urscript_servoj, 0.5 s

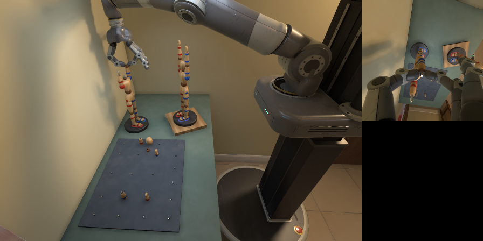R joints 3 61 -52 47 10 108 99, 727 -261 344, -3 4 -100, -99 -14 2, 11, tips 0 -20 158, 30 94 177, 0 14 160, -30 96 176. Torso joints 821. Base. Camera 432 597 692, 4 -77 -63, -100 -2 -4
servoj([0.0529, 1.0715, -0.9034, 0.8222, 0.1775, 1.8768, 1.7345])
rq_move(237)
set_thumb([0.000, -0.020, 0.158])
set_index([0.030, 0.094, 0.177])
set_middle([0.000, 0.014, 0.160])
set_ring([-0.030, 0.096, 0.176])
set_torso([0.821])
set_base([0.000, 0.000, 0.0000])

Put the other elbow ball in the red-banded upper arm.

rq_move(213)
set_thumb([0.000, -0.026, 0.157])
set_index([0.030, 0.108, 0.170])
set_middle([0.000, 0.023, 0.159])
set_ring([-0.030, 0.109, 0.169])
set_base([0.000, 0.000, 0.0001])
